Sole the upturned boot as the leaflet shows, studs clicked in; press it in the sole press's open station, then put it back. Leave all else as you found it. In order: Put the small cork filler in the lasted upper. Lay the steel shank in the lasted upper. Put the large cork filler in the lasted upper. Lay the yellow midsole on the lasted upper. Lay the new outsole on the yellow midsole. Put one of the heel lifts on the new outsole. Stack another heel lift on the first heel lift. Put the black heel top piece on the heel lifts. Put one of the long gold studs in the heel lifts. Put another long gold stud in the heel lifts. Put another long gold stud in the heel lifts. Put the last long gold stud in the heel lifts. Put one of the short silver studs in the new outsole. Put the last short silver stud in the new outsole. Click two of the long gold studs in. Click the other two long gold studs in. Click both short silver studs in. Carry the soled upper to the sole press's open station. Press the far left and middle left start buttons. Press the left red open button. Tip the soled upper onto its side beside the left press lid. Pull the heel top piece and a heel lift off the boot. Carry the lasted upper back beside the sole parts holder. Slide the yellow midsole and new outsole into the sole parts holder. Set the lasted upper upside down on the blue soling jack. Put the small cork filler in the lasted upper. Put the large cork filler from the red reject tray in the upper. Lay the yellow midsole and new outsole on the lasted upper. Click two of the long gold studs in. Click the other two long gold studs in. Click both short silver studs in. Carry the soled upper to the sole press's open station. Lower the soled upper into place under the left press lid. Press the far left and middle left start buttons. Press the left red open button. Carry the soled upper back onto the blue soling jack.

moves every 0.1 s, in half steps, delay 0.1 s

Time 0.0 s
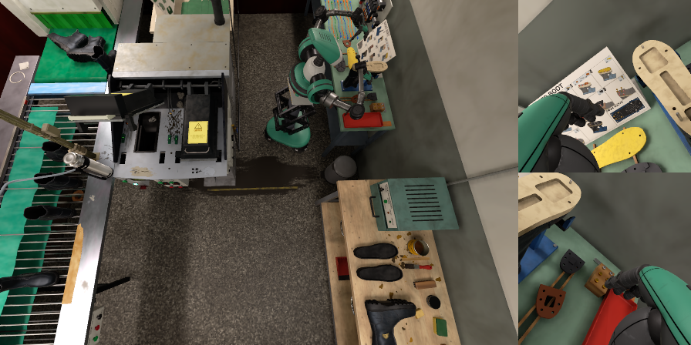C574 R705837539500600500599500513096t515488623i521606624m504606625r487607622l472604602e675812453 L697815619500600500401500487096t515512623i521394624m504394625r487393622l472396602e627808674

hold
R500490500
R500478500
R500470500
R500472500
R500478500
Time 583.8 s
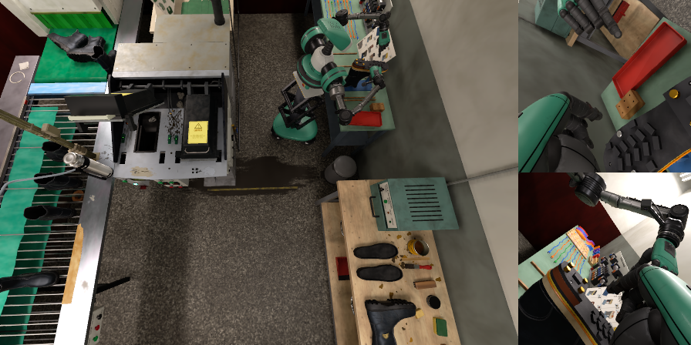C574 R717826548523582553480451585070t515487623i515601625m506544574r490540566l479539560e658823448 L737817597534594506496495600070t515512623i516398625m506456575r490459566l479461560e667807665

R485500494 L477498476493514486500
R496500499503498499500 L482496480494512489500
L489498489497508492500
hold
L500500500
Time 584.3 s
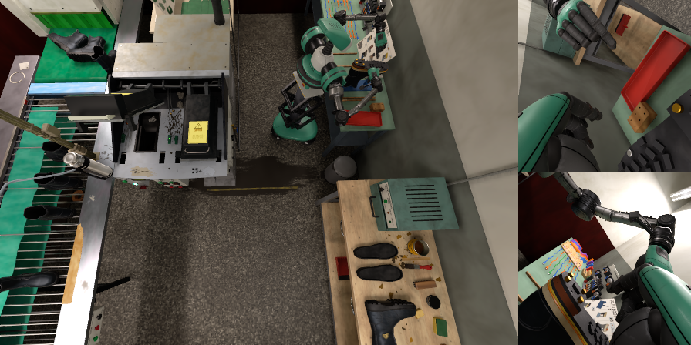C574 R715826547523578559476446581070t515487623i515601625m506544574r490540566l479539560e652826447 L733816592544590499506499600070t515512623i516398625m506456575r490459566l479461560e665811668

hold
L500500500
R500510500e502504501 L500510500499500502500e511528494
R502528501499500502500e497510501 L502528501e523568485
R504546501e495516502 L504550501e531596482
R504554501e493522502 L506556502499500502500e529600481
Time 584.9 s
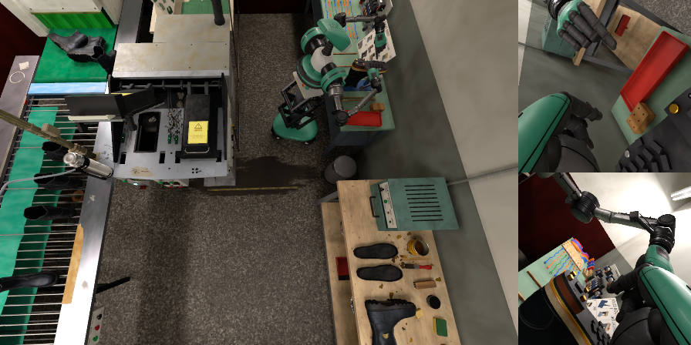C574 R715828547523578558476447581070t515487623i515601625m506544574r490540566l479539560e652826447 L733819592543590498506499600070t515512623i516398625m506456575r490459566l479461560e668817667

R502552501e492528503 L504554501e525588486
R500540500e494532504 L500540500e522572487
R498536499e496532505 L496536499e522566489
R496534499e494534504 L496532499e524562488
R496524499e496538505 L496522500e527554487
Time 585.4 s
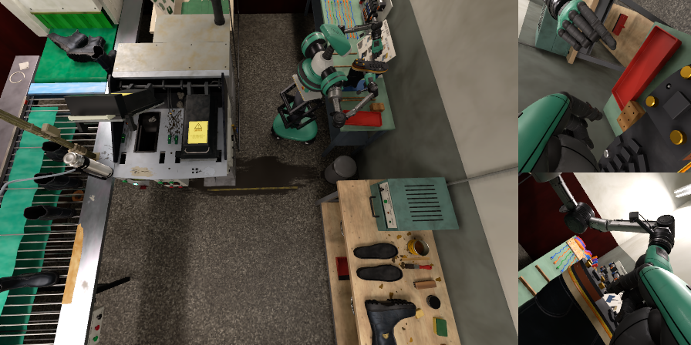C574 R715841547523578558476446581070t515487623i515601625m506544574r490540566l479539560e650833448 L734831592542591498506500600070t515512623i516398625m506456575r490459566l479461560e674839663

R496508500501500498500 L496506500501500498500e521532485
L496494499
R496494499
hold
R500502500
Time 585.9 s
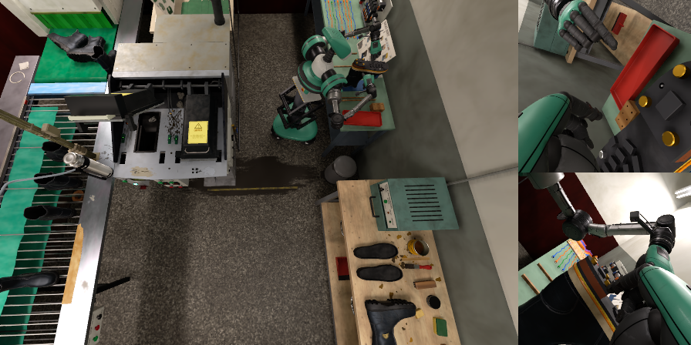C574 R715843547523578559476446581070t515487623i515601625m506544574r490540566l479539560e649839449 L733833592543590498506499600070t515512623i516398625m506456575r490459566l479461560e678846661

hold
hold
hold
Li501496499m499499511r500501505l500501501
Li503496499m498487533r500501523l501503513
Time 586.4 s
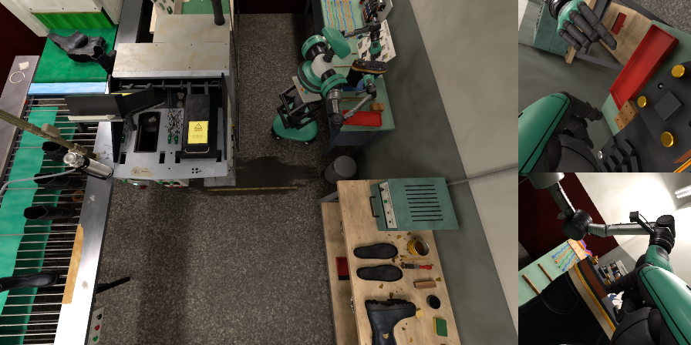C574 R715843547523578559476446581070t515487623i515601625m506544574r490540566l479539560e649839449 L733834592543590498506499600070t515512623i516398625m506456575r490459566l479461560e677846661

Li505497499m498457547r498477549l499491537
Lm499443537r497446549l494458546
Lm500457517r498436529l491437529
Lm500478501l494449506
Lm500490500r500483499l499472493
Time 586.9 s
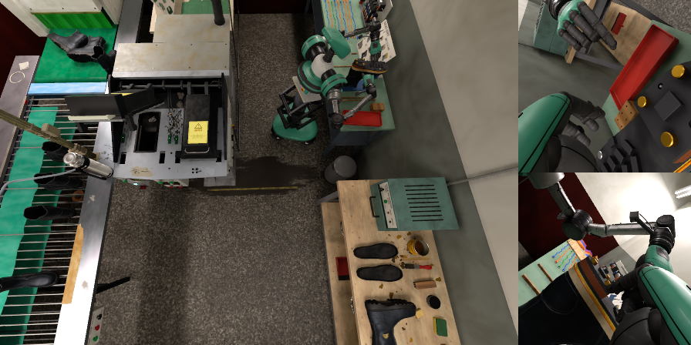C574 R715843547523578559476446581070t515487623i515601625m506544574r490540566l479539560e649839449 L733834592543590498506499600096t515512623i520398625m504404626r487414623l474425610e677846661

Lm500493500r500493499l500489495
Rt503502501i500506498m500500501
Rt527519503i502514495m499500512r500499503 Ll500498499
Rt554548493i506530484m498520541r499503524l500499510
Rt556576473i509533478m497570548r495537552l494514536
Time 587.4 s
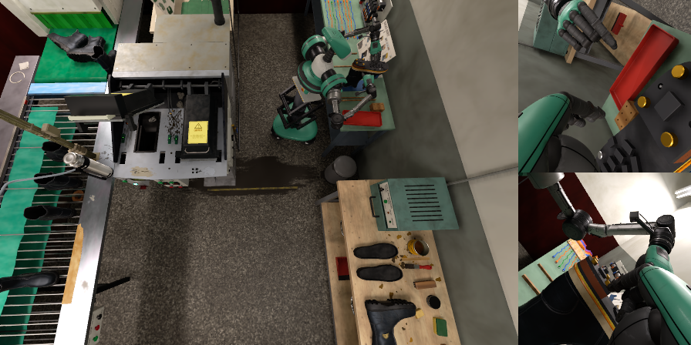C574 R715843547523578559476446581064t531497625i516610622m506543582r490539568l479539560e649839449 L733834592543590498506499600096t515512623i521399626m504394626r487393622l472396602e677846661

Rt525588455i509527479m499602518r493590538l484554541
Rt491571459i506515485m500584490r494596508l478576518
Rt479541475l483564492
Rt489514491i500500499m501510492l494531485
Rt495498503i495485512m500486509r500499500l500507495 L500500500
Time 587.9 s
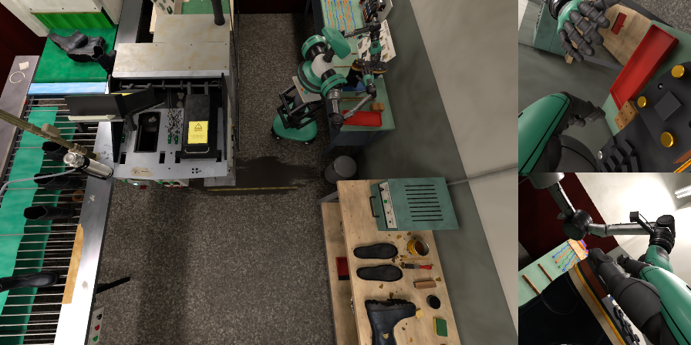C574 R715843547523578559476446581031t565597578i526640602m504646609r483635607l459609596e649839449 L733834592543590498506499600096t516512623i521399626m504394626r487393622l472396602e677846661

Rt493483511i491456525m499442518r501468515l502491507
Rt483469512i492427521m500406491r504420505l511448512
Rt472458504i497428508m502417458r507410465l518425485
Rt471461494i500454498m505456454r506439448l515439463
Rt478473493r503480463l512474460
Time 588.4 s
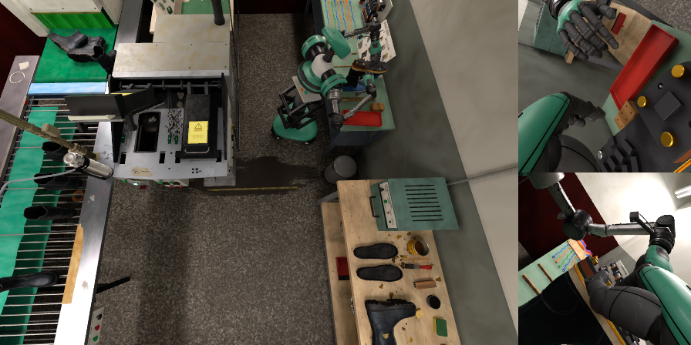C574 R715843547523578559476446581000t544572589i516569629m504554604r487559608l466564601e649839449 L733834592543590498506499600096t516512623i521399626m504394626r487393622l472396602e677846661

Rt489487495i500496499m500498493
Rt493497496i500502501m500500495r500500495l501500493
Rt497499498 L498508499
Rt499499498i500499500 L496526499502500501500
Rt499499498l500500499 L497544497
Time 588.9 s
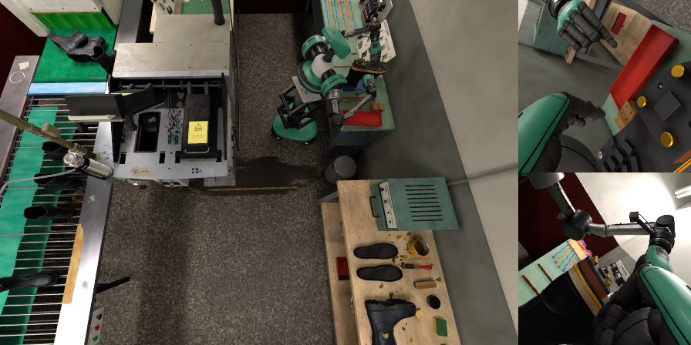C574 R715843547523578559476446581000t523545582i518549625m506544575r490540567l478539560e649839449 L733834592543590498506499600096t516512623i521399626m504394626r487393622l472396602e677847661

L497548497
Rt499500499 L498546499
L497544501
L500542500
L500540500
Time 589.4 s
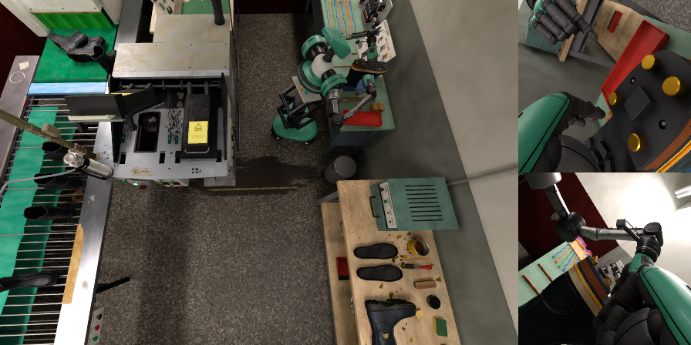C574 R715843547523578559476446581000t521544580i518547624m506544575r490540566l478539560e649839449 L732846591543590499506498600096t516512623i521399626m504394626r487393622l472396602e675854663

L500534500
L500522500i501496499
Li501496499
hold
hold
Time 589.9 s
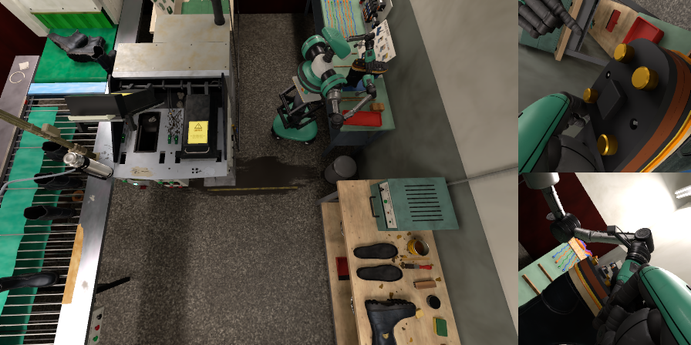C574 R715843547523578559476446581000t521544580i518547624m506544575r490540566l478539559e649839449 L732852591543590499506499600096t515512623i521394624m504394626r487393622l472396602e673858664

L499498502t500496501i500504501m500504499r500504500l500503502
Li500507502m500505500r500505500
L499498502t500495501i500509501m500505500r500505500l500503502
Lt499493501i500502501m500506501r500505500l500504502
Lm500505500r500505500
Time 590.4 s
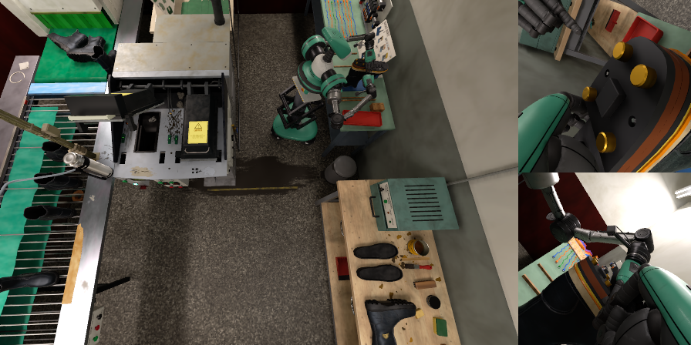C574 R715843547523578559476446581000t521544580i518547624m506544575r490540566l478539559e649839449 L732852591543590499506498600095t516508624i521399625m504398625r487398622l472398604e673858664

Lt499500500m500504500r501500500l500503501
Lt500490502i500510502m500501500r500501500l500503501
Lt501467501i499522503m500506500r500504501
Lt503446495i499531503m500512500r500507501
Lt503443491i499530501m500516499r500509501
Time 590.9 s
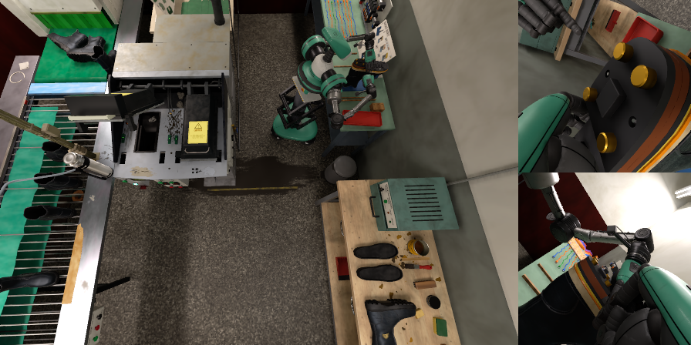C574 R715843547523578559476446581000t521544580i518547624m506544575r490540566l478539559e649839449 L732852591543590499506498600084t515501625i521402626m504401625r488400622l472404606e673858664

Lt503446491m500517499r500510501
hold
Lr500511501
Lt503447492
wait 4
L500494500
L500486500
L500480500
L498474499t501447492r501511501
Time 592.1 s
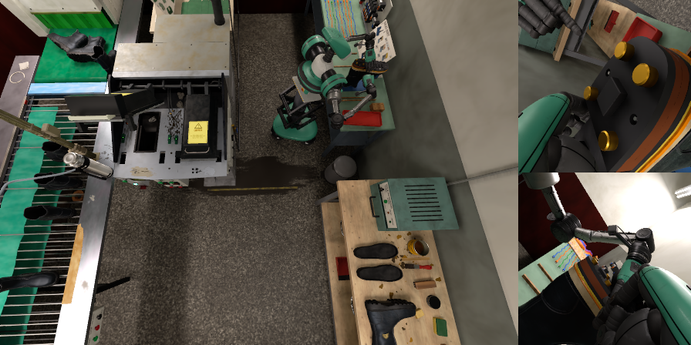C574 R715844547523578559476446581000t521544580i518547624m506544575r490540566l478539559e649839449 L733852592542591499507498600082t517499625i521403626m505402625r487401621l472404606e673858664

L496468499
L494468498t496447491
L492466499
hold
Lt495447491
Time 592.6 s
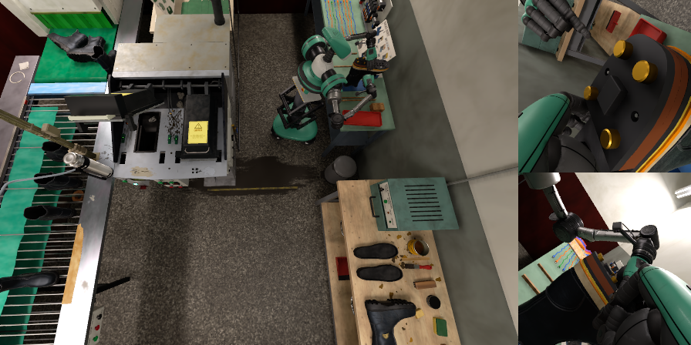C574 R715843547523578559476446581000t521544580i518547624m506544575r490540566l478539559e649839449 L733847591543590499506498600082t519499625i521403626m505403626r488401622l472404606e674856664

hold
hold
hold
Lt495447491i500528501
L496480500
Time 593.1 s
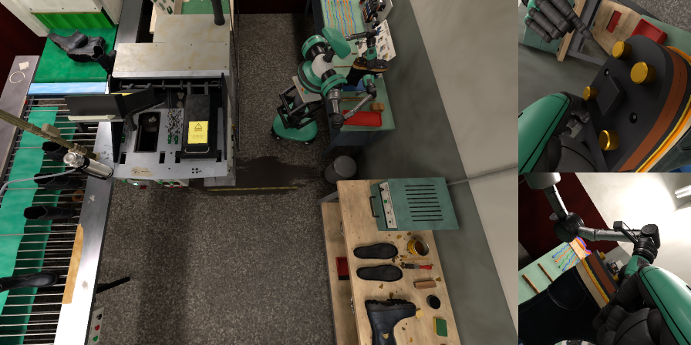C574 R715844547523578559476446581000t521544580i518547624m506544575r490540566l478539559e649839449 L733847592543591499506498600082t518499625i521403626m505402626r488401622l472404606e674855664

L496462500
L496442500t502446491m500514500r500508501
L494432498
L494434498
L496442499
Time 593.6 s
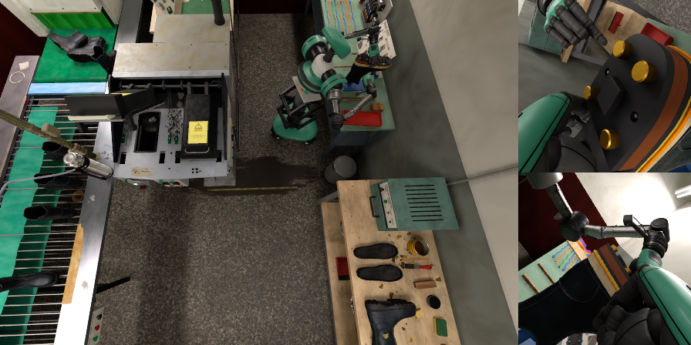C574 R715844547523578559476446581000t521544580i518547624m506544575r490540566l478539559e649839449 L733838592543590499506498600082t520499625i521403626m505402626r488401622l472404606e676850662

L496458500t498446491
L496474500
hold
Lt496446490
hold
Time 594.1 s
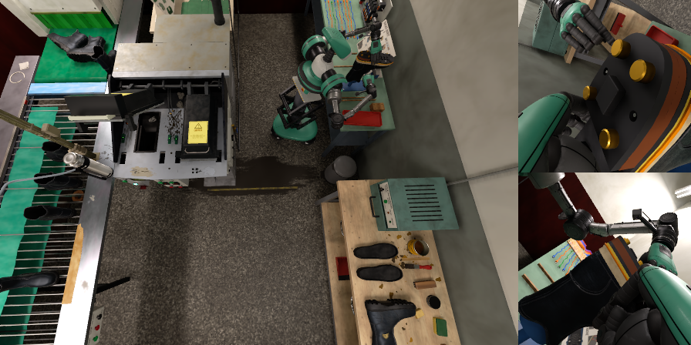C574 R715844547523578559476446581000t521544580i518547624m506544575r490540566l478539559e649839449 L733832592543590499506498600082t520499625i521403626m505402626r488401622l472404606e678845660

hold
L494490500
L492490499
hold
hold
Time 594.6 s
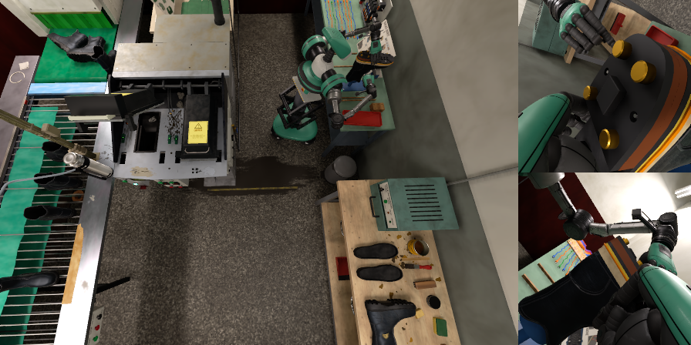C574 R715844547523578559476446581000t521544580i518547624m506544575r490540566l478539559e649839449 L732832592543590499506498600082t519499625i521403626m505402626r488401622l472404606e678845660

Lt496447491m499515499
hold
hold
hold
L496508500501500498500
L496526500
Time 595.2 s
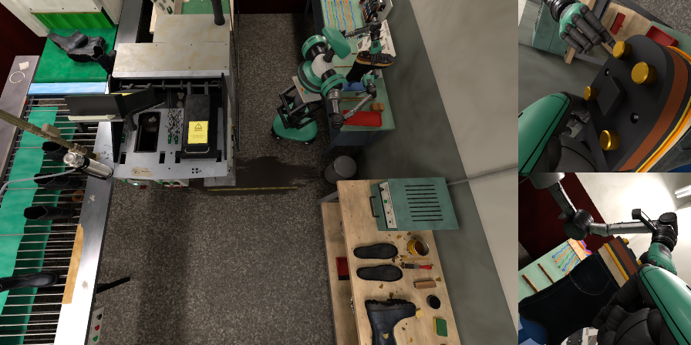C574 R715844547523578559476446581000t521544580i518547624m506544575r490540566l478539559e649839449 L732832592543590499506498600082t518499625i521403626m505402626r488401622l472404606e678845660

L496540500503500499500
L496538499
L496536499503500499500
L496534500503500499500
L496526500t496447491i499529502m500515499r501508501
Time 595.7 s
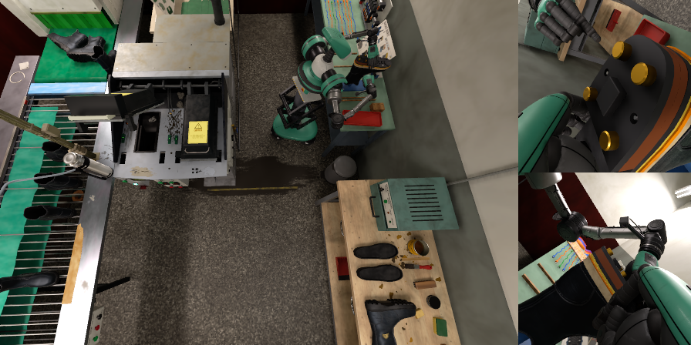C574 R715844547523578559476446581000t521544580i518547624m506544575r490540566l478539559e649839449 L733843592543590501506496600082t518499625i521403626m505402626r488401622l472404606e676852662

L496518500
L496512499t501446491r500508501
L494510498
L494508500
L494506500
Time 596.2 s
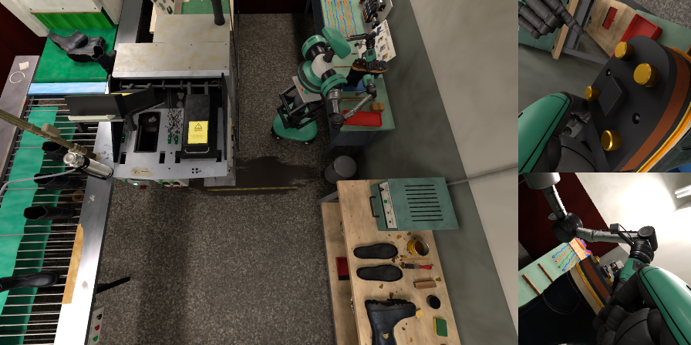C574 R715844547523578559476446581000t521544580i518547624m506544575r490540566l478539559e649839449 L733851592544590501506496600082t519499625i521402626m505402626r488401622l472404606e674857664

L496504500
hold
hold
L499508502
L499514502
